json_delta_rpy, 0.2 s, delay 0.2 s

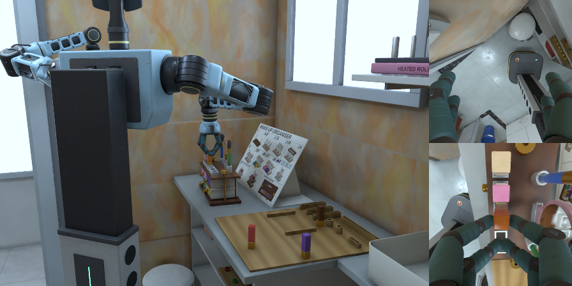R 471 -128 193, 2 0 -100, 56 -83 1, 14, tips 18 -14 131, 19 16 131, -19 7 130, -19 -4 130. L 353 336 450, 0 0 -100, 0 -100 0, 112, tips 19 66 131, 19 -66 131, -19 -66 131, -19 66 131. Base. Camera -952 -696 568, 91 35 -21, 36 -93 -1

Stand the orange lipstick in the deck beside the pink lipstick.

{"right": {"position": {"x": 0.0, "y": 0.0, "z": -2.4}, "grip": 0.00}}
